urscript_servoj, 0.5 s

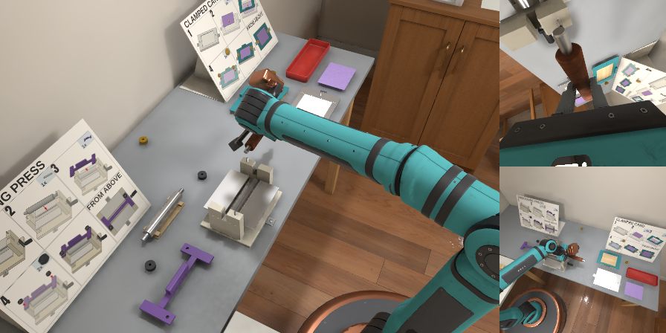R joints 19 -12 116 -34 56 91, 553 -275 964, 22 -57 -80, 97 0 26, 27. Camera 176 519 1795, 31 -59 -75, -89 -46 -1
servoj([0.3242, -0.2063, 2.0185, -0.6013, 0.9697, 1.5867])
rq_move(191)

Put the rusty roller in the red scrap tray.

servoj([0.5438, -0.0671, 1.8826, -0.5425, 0.8872, 1.3464])
rq_move(254)
